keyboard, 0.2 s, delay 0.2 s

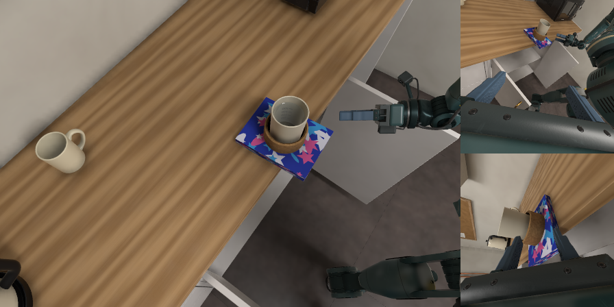R 250 647 393, -95 27 16, 31 79 53, 56. L 79 428 -246, 7 51 86, 98 -21 4, 110. Camera 1625, -5 91 42, 100 5 0

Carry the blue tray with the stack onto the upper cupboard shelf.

R> a5 f8 s33 k7 j4
